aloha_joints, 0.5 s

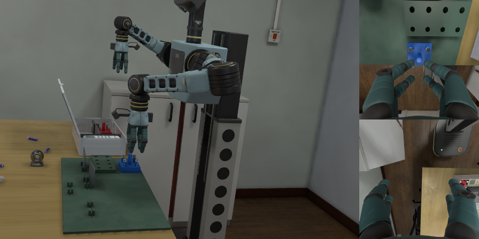R joints 112 109 -83 130 -77 115 114, 272 -419 272, 0 0 -100, 0 100 0, 112, tips 19 -66 131, 19 66 131, -19 66 131, -19 -66 131. L joints 111 85 -127 138 -100 79 -37, 317 283 92, 0 0 -100, -2 -100 0, 17, tips 19 17 131, 19 -17 131, -19 -17 131, -19 16 131. Torso joints 639. Base. Camera 623 1634 525, -31 -92 -23, -95 29 10
[1.942, 1.486, -2.208, 2.417, -1.750, 1.372, -0.651, 0.15, 0.019, 0.017, 0.131, 0.019, -0.017, 0.131, -0.019, -0.017, 0.131, -0.019, 0.016, 0.131, 1.953, 1.898, -1.454, 2.274, -1.342, 2.013, 1.991, 1.00, 0.019, -0.066, 0.131, 0.019, 0.066, 0.131, -0.019, 0.066, 0.131, -0.019, -0.066, 0.131, 0.639, 0.000, 0.000, 0.000]

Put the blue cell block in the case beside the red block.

[1.875, 1.457, -2.243, 2.395, -1.828, 1.291, -0.627, 0.15, 0.019, 0.017, 0.131, 0.019, -0.017, 0.131, -0.019, -0.016, 0.131, -0.019, 0.016, 0.131, 1.953, 1.899, -1.454, 2.274, -1.342, 2.013, 1.991, 1.00, 0.019, -0.066, 0.131, 0.019, 0.066, 0.131, -0.019, 0.066, 0.131, -0.019, -0.066, 0.131, 0.639, 0.000, 0.000, 0.000]
